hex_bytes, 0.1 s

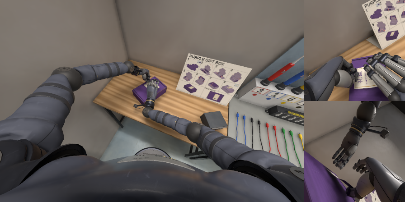R 13 599 497, 32 44 84, -10 -87 49, 60, tips 15 9 124, 21 84 125, 4 84 125, -12 85 122, -28 87 109. L -34 602 547, 22 97 -13, -51 0 -86, 0, tips 15 -44 123, 22 -53 126, 3 -50 125, -12 -52 122, -28 -53 109. Base. Head 5 59. Camera 722, 0 86 52, 100 0 0

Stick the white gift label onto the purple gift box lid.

80080080080080080060E8008008008008008008008008008008008008008008008047EF84A800800800FED800800800800800800800800800800800800800800800800800800800800
